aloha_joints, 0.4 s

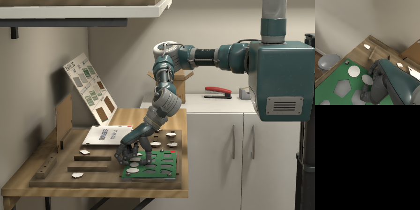R joints 89 27 -110 120 38 -67 108, 470 61 25, -2 20 -98, 100 8 -1, 18, tips 17 24 106, 17 70 108, 6 44 66, -10 42 59, -21 41 53. Torso joints 714. Base. Camera 332 1579 571, 4 -97 -23, -100 -4 -1
[1.551, 0.476, -1.914, 2.087, 0.671, -1.177, 1.883, 0.19, 0.017, 0.024, 0.106, 0.017, 0.070, 0.108, 0.006, 0.044, 0.066, -0.010, 0.042, 0.059, -0.021, 0.041, 0.053, 0.714, 0.000, 0.000, 0.000]

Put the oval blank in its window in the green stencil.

[1.571, 0.481, -1.897, 2.098, 0.703, -1.188, 1.871, 0.20, 0.017, 0.024, 0.106, 0.017, 0.071, 0.108, 0.006, 0.044, 0.068, -0.010, 0.042, 0.060, -0.021, 0.040, 0.054, 0.714, 0.000, 0.000, 0.000]
